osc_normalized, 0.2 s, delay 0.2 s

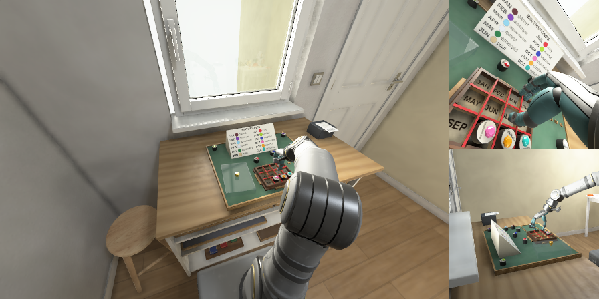R 428 -240 79, 2 0 -100, 97 -25 2, 37, tips 13 15 104, 18 64 106, 4 64 105. Base. Camera 21 134 569, 75 -22 -63, -28 -96 0

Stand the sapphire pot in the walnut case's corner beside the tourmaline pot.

[0.232, -0.118, -0.053, 0.000, 0.000, 0.000, 0.09, 0.000, 0.000, 0.000, 0.000, 0.000, 0.000, 0.000, 0.000, 0.000, 0.000, 0.000, 0.000]
